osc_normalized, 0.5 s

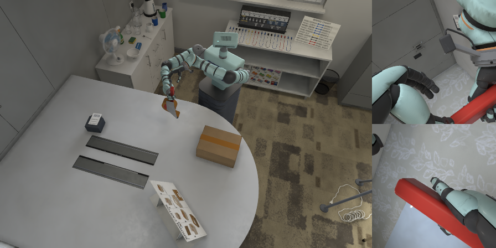R 583 49 1476, -15 90 40, 99 10 14, 0, tips 55 81 66, 18 34 66, 4 34 60. L 526 -36 1531, 83 46 -31, -48 88 0, 42, tips 13 -12 105, 18 -67 105, 4 -67 105. Base. Camera 1361 861 2758, -41 -39 -82, -67 74 -2

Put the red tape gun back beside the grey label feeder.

[-0.002, -0.003, 0.001, 0.000, 0.000, 0.000, 1.00, 0.000, 0.000, 0.000, 0.000, 0.000, 0.000, 0.000, 0.000, 0.000, -0.002, -0.003, 0.000, 0.000, 0.000, 0.000, -0.05, 0.000, 0.000, 0.000, 0.000, 0.000, 0.000, 0.000, 0.000, 0.000, 0.056, -0.934, 0.092]
